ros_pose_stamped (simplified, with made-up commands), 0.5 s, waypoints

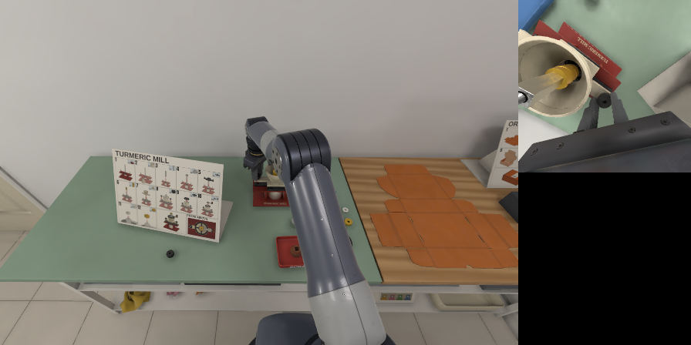R 639 235 133, 0 0 -100, -87 50 0, 24. Base. Camera 22 163 781, 70 7 -71, 11 -99 0
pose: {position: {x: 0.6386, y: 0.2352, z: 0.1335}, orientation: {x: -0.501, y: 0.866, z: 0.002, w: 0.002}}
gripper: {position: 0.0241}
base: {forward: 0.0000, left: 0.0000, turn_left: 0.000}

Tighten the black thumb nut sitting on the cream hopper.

pose: {position: {x: 0.6389, y: 0.2354, z: 0.1333}, orientation: {x: -0.314, y: 0.949, z: -0.001, w: 0.006}}
gripper: {position: 0.0102}
base: {forward: 0.0000, left: 0.0001, turn_left: 0.000}
